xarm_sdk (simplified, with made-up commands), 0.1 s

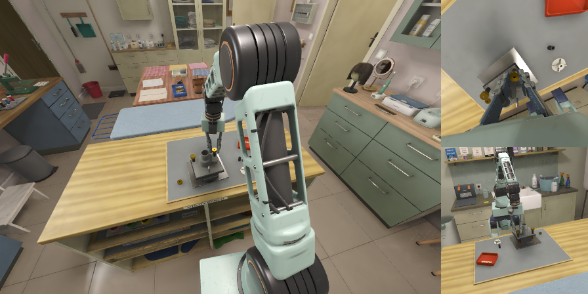R 534 69 125, 0 0 -100, -19 -98 0, 23. Base. Camera 1 122 649, 71 -11 -69, -16 -99 0
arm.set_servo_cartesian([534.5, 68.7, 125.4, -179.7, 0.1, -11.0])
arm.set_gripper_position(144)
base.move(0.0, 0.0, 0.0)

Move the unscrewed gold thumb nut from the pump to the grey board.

arm.set_servo_cartesian([534.7, 68.8, 125.8, -179.7, 0.1, -10.7])
arm.set_gripper_position(110)
